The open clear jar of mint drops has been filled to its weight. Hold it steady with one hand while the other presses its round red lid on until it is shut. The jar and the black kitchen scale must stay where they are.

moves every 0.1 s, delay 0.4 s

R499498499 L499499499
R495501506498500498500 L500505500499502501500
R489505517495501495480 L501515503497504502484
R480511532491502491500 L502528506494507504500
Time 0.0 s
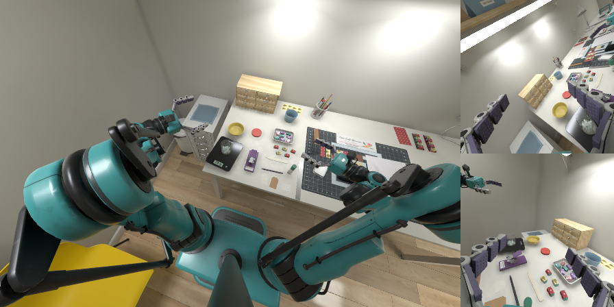C560 R591648345430512570571513569116e590565265 L470620371579514560550541424116e462549266

R472516546487503488500 L503540509491510506500
R466520554485503485500 L504549510489512507500
R464522558484504484500 L504553510488513508500
R464524559484504483500 L505554509488513509500
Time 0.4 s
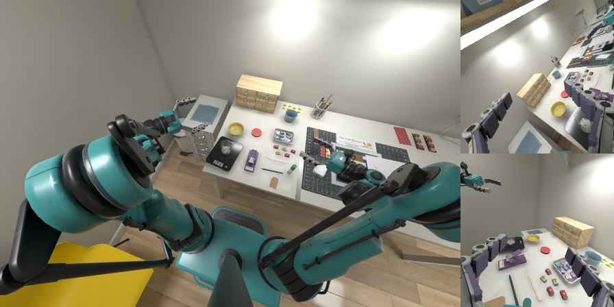C560 R590650348430516570572513568110e589565266 L471622372580516558548541422100e460549268

R464525559483504483500 L505554509487514509500
R465526558483504483500 L506554508488514509500
R465528558483504483500 L506555508487514509500
R465530558484504482500 L506555507488513509500
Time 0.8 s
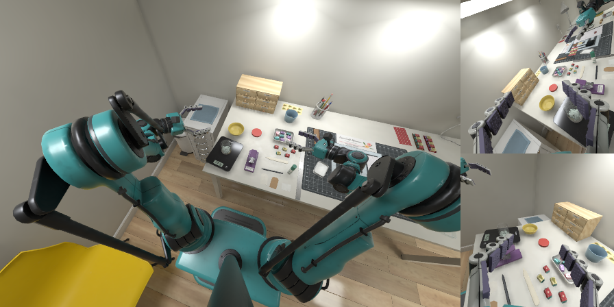C560 R580656364436537567576513564096e580562269 L472638375585528545535534413100e454552281

R465532557484504482500 L507555505488513509500
R466534556484505483500 L507555504488513509500
R468537554484505483500 L508555503488514509500
R470541551483504483500 L508555503488514509500
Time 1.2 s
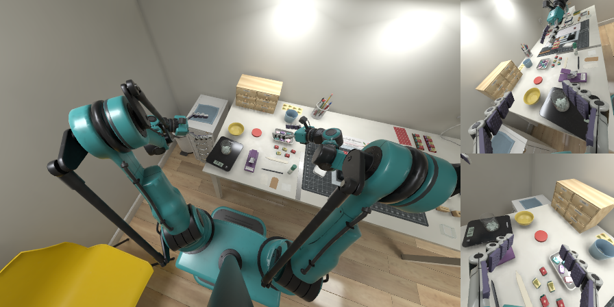C560 R569665383447560560580511559096e571562275 L474655378587540527519524405100e448558297

R472546548483504483500 L509554502488514509500
R476547540486504485500 L509550501489512508500
R481546531490503489500 L508544500492509506500
R487538520494502493500 L507534499
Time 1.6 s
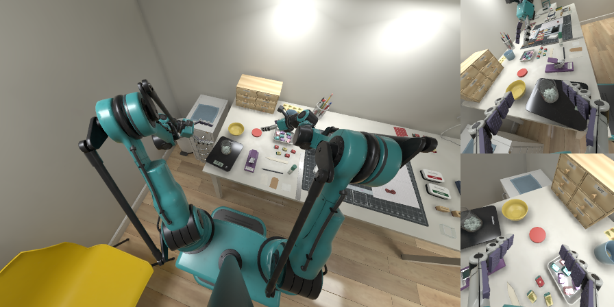C560 R558677400462578549584506554096e564567286 L477673379586550509503513401100e445567311

R493529511 L506524498
R497519505 L504515498
R499511502 L503508498
R500505500 L501504499
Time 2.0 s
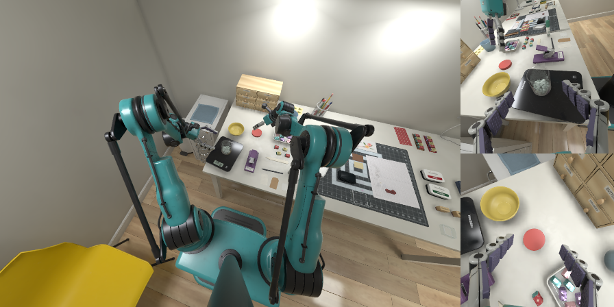C560 R551692412477590538586501551096e557579300 L479689380582556492490501401100e445578323

hold
R500500499
hold
hold
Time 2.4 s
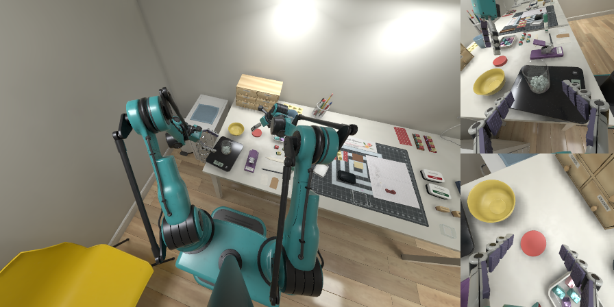C560 R550699415479591536586500550096e556586305 L480694380582557491489500401100e445583327

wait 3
R501497498 L501497498
L501496498
R501496498
R501497498
hold
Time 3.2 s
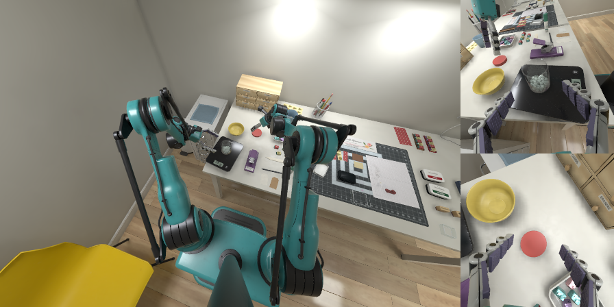C560 R549699415479591536586500550096e556586305 L480695380582557491489500401100e445583328

hold
R499507499 L513505496
R498516499 L525511494
R497524499 L534518493
R498526499 L537520494499500501500
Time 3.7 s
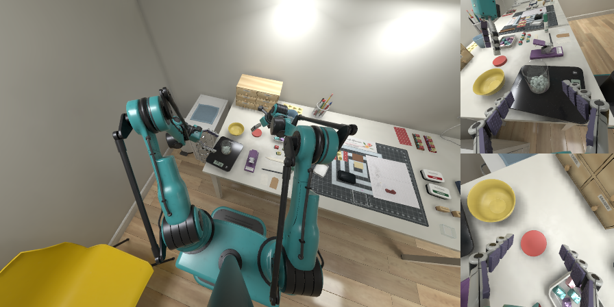C560 R550699415479591536586500550096e556586305 L480694379582557491489500401100e445583328

R498523498 L532519494
R499519498 L527515495
R500513499 L519510496
R500508499 L512506497
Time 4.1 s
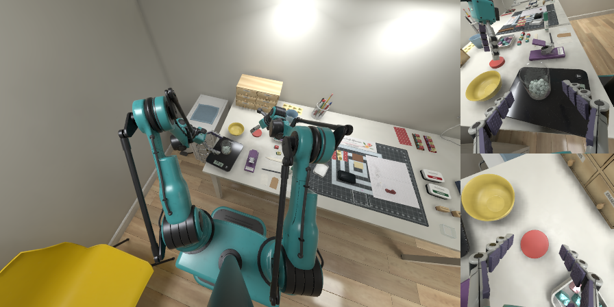C560 R549704415479591536586500550096e556588307 L487698378582557491489500401100e448584329

L507502498
hold
hold
R501498499501499500460 L501498499501500500460
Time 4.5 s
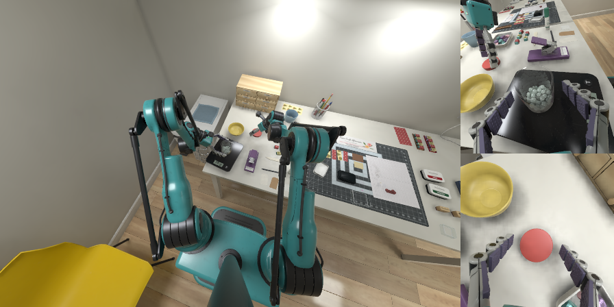C560 R548710415479591536586500550096e556592309 L495704377581558490489499401100e452588333

R501498499501499500460 L500499499501500500460
R501499499501500500460 L500499499500500500460
hold
R500499499500500500460
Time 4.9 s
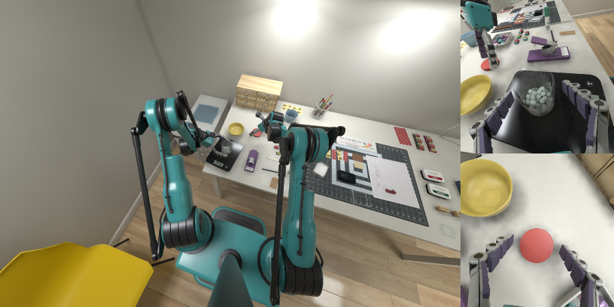C560 R548711415479591536586500550096e556593310 L497704377581558490489499401100e453589333

R500499499500500500490
R500499499500500500490 L501498499500500500462
R500499499500500500490
hold
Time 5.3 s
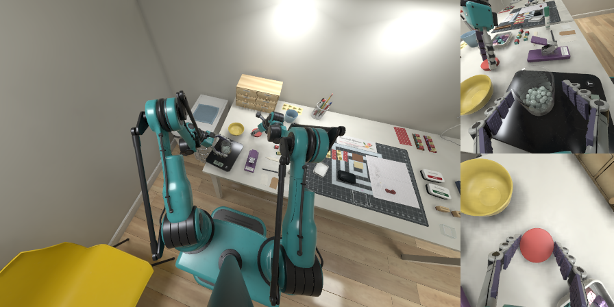C560 R548711415479590537586500551069e556593310 L496704377581558491489500401100e453589334

hold
L500498499501500500493
L500498499501500500504
hold
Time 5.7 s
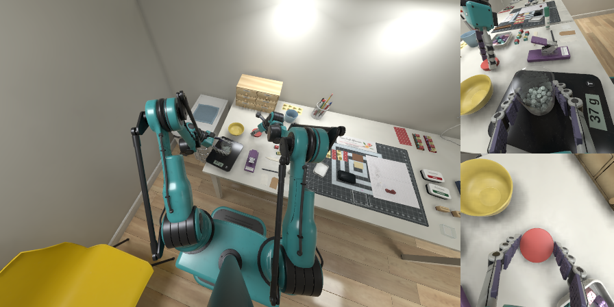C560 R548711415479590537586500551068e556593310 L497704377581558490489499401062e453589334

L500498499500500500500
hold
hold
hold
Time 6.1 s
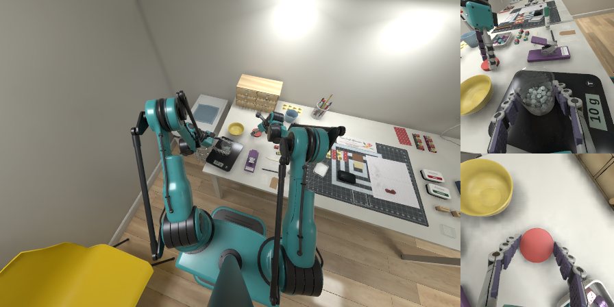C560 R548711415479590537586500551068e556593310 L496704377581558491489500401062e453589334

hold
R498487498
R495475495500499500500
R486458488500493500500
R476447481500486501500
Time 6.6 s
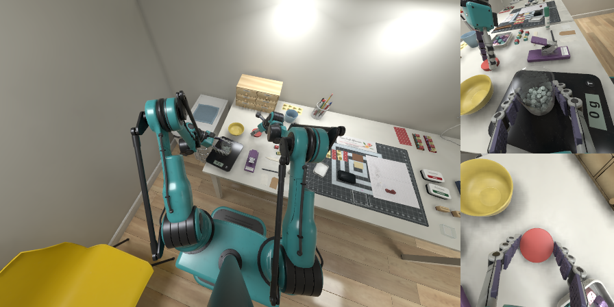C560 R548711415479591537586500551068e556593310 L496704377581558491489500401062e453589334

R465445473500481501500
R456448468500478501500
R449455463500476500500
R446461460500476500500
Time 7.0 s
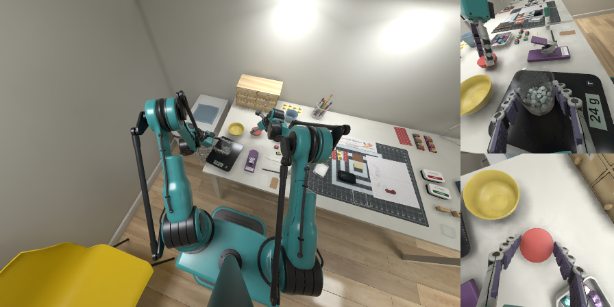C560 R546704413478591536584500554068e555589307 L496704377581558491489500401062e453589333

R443468457500476501500
R442474456500476501500
R440481454500477501500
R440487455500479501500
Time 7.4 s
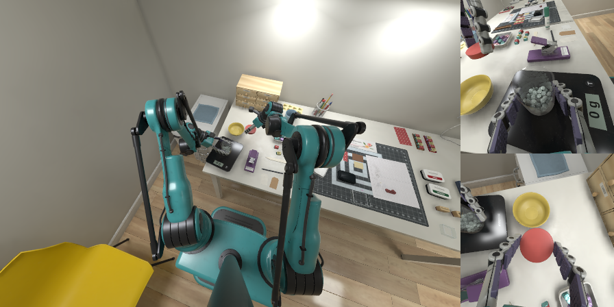C560 R532688403470591530570500572068e551577298 L496704377581558491489500401062e453589334

R444495458500485501500
R452502463
R464509472
R475513480
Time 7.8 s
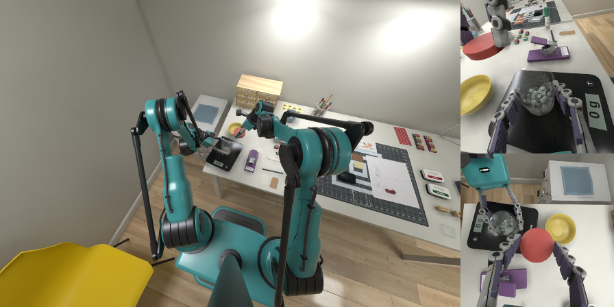C560 R514681390463591521549499587068e546569290 L497704377581558491489500401062e453589334

R486513488
R493511493
hold
hold
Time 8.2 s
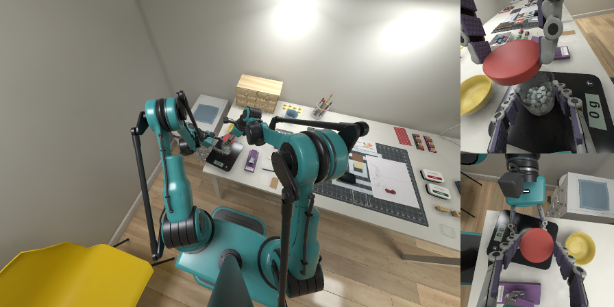C560 R500681380461590518541499591068e540566285 L497704377581558491489500401062e453589334

hold
R500499499
hold
hold
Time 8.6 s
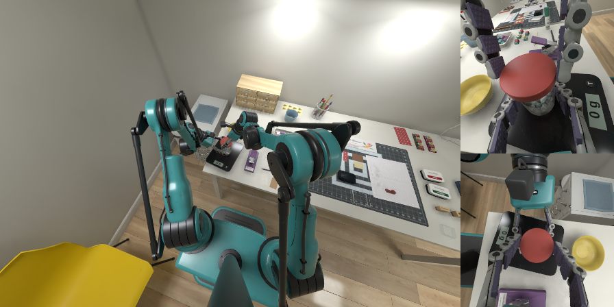C560 R497686377461590517540500592068e539567286 L497704377581558491489500401062e453589334

hold
R501501498
R501503498
R501505498
R501504499
R501504499
R501504499
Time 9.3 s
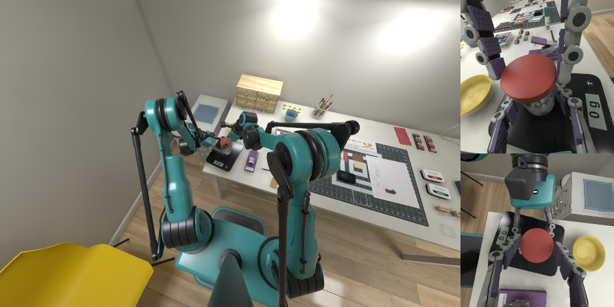C560 R497686377461590517540500592068e539567287 L497704377581558491489500401062e453589334

R501506499
R501507499
R501508499
R501509499
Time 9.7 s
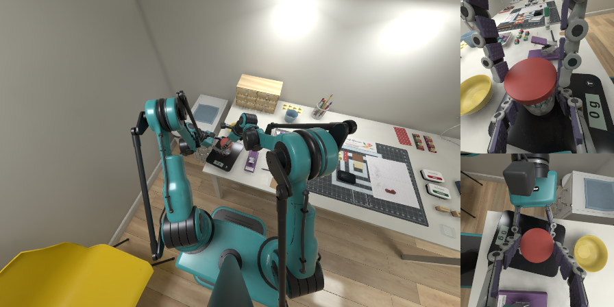C560 R497688377461590517540500592068e538568288 L497704377581558491489500401062e453589334

R501509499
R501512499
hold
hold
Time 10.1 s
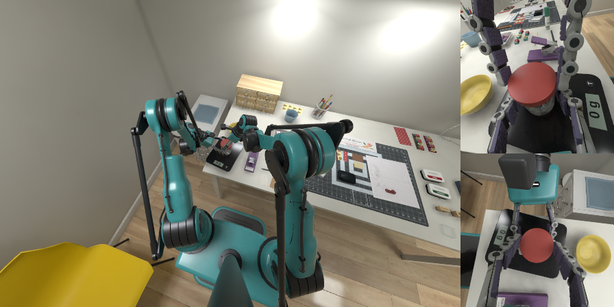C560 R497690377461590518540500592069e538569289 L497704377581558491489500401062e453589334

hold
hold
hold
hold
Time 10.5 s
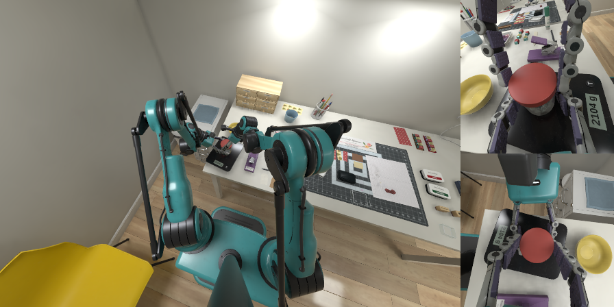C560 R497692377460590518541500591070e538570291 L497704377581558491489500401062e453589334

R500501499
R500498499
R500497499
hold
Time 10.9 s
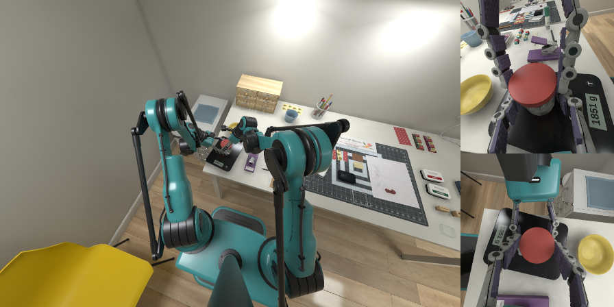C560 R497692377460590518541500591069e538570291 L497704377581558491489500401062e453589334

hold
hold
R501497499
L501499499
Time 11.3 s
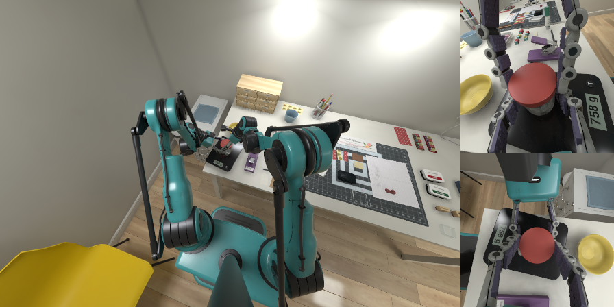C560 R497692377460590518541500591068e538570290 L497704377581558491489500401062e453589334

hold
hold
R500497499500500500523 L501499499500500500530
hold
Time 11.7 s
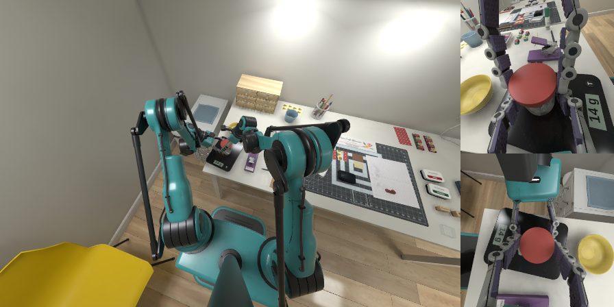C560 R497692377461590518541500591068e538570290 L497704377581557491489500401062e453589334

hold
hold
hold
R501499499
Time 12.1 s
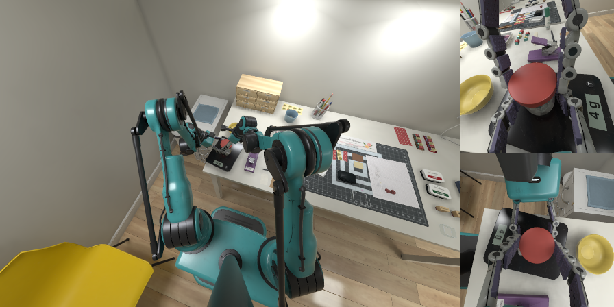C560 R497692377461590518541500591068e538570290 L497704377581557491489499401062e453589334

R501495499 L496495499
R502487498 L488489500
R505474497 L477479502
R510460494 L465467503
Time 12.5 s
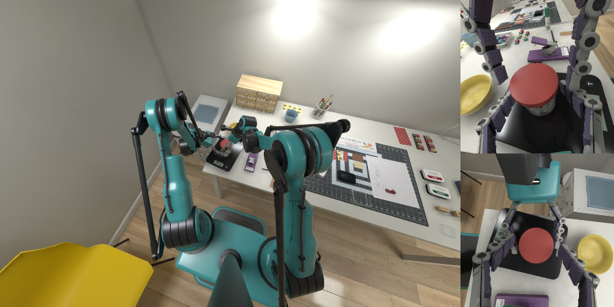C560 R497692377461590517541500591091e538570290 L497704377581557491489499401092e453589334

R516451492 L457456504
R522447489 L455448504
R525451487 L459447504
R526459487 L467451503
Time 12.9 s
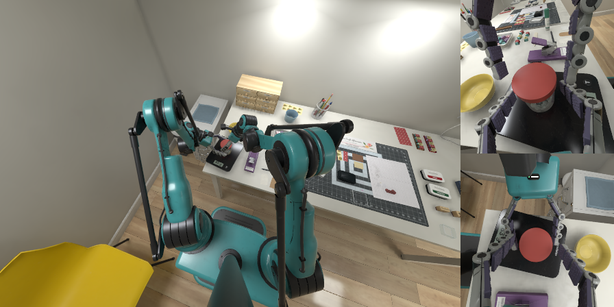C560 R497689376461590517540500591091e538568288 L494702377581557491489499401092e451587332

R521471490 L478461501
R513482493 L488475500
hold
R503496498
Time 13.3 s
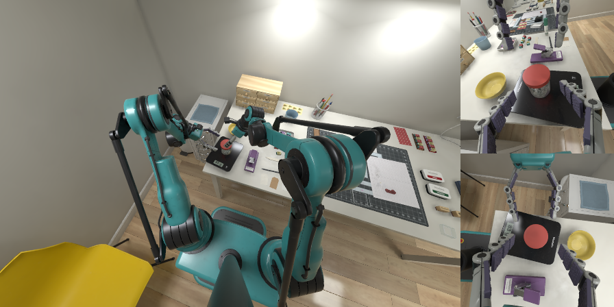C560 R503674374461590517540500591091e542561278 L480688379581558491489499401092e447578324

hold
hold
hold
hold
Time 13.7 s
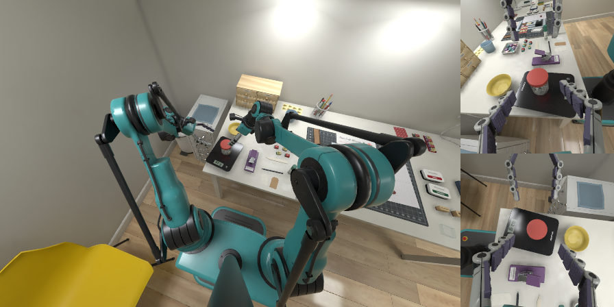C560 R508667372461590517540500591091e545558272 L474679380581558491489499401092e445573319

hold
hold
hold
hold
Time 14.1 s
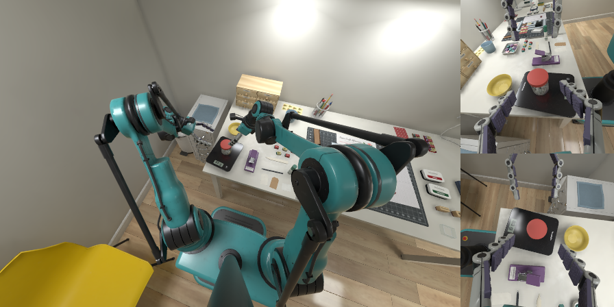C560 R508667372461590517540500591091e545557272 L474678380581557491489499401092e445573318

hold
hold
hold
hold
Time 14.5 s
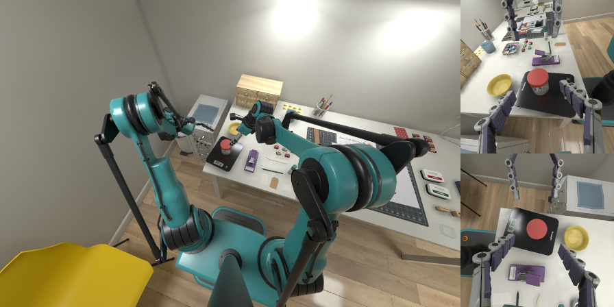C560 R508667372461590517540500591091e545557272 L474678380581557491489499401092e445573318

done
